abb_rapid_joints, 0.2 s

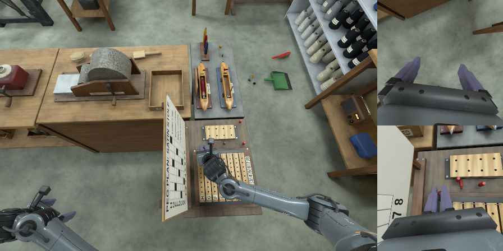R joints 3 31 -62 104 35 -56 -145, 408 -125 68, 63 0 -78, 0 -100 0, 10. L joints -5 -5 46 110 30 -102 66, 268 505 124, 10 -5 -99, -63 -78 -3, 94. Torso joints 592. Base. Head -12 68. Camera 216 -12 888, 37 -8 -93, -21 -98 0
T_ROB_R: MoveAbsJ [3.2,30.9,-62.3,104.0,35.4,-56.3,-145.5], vmax, fine, tool0;
T_ROB_R: g_MoveTo 10.3;
T_ROB_L: MoveAbsJ [-5.1,-5.5,45.9,110.4,29.6,-102.5,66.1], vmax, fine, tool0;
T_ROB_L: g_MoveTo 94.0;
Set_torso [592.4];
Set_base [0.0,0.0,0.0];
Set_head [-11.9,68.0];

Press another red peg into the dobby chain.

T_ROB_R: MoveAbsJ [-0.4,37.0,-63.6,111.1,33.2,-54.1,-146.6], vmax, fine, tool0;
T_ROB_R: g_MoveTo 0.1;
T_ROB_L: MoveAbsJ [-5.1,-5.5,45.9,110.4,29.6,-102.4,66.0], vmax, fine, tool0;
Set_base [0.0,0.1,0.0];
